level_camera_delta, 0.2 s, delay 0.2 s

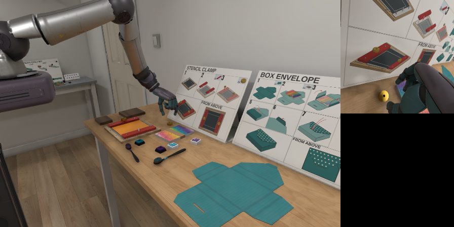R -32 353 1062, 0 100 0, 98 0 -20, 27, tips 15 18 125, 15 76 126, 6 44 74, -10 40 66, -22 39 60. Base. Camera 419, -2 32 95, 100 8 0

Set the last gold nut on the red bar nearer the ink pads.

R500525502501500500501t501500500m500500500r500500500l500500500 B500500500
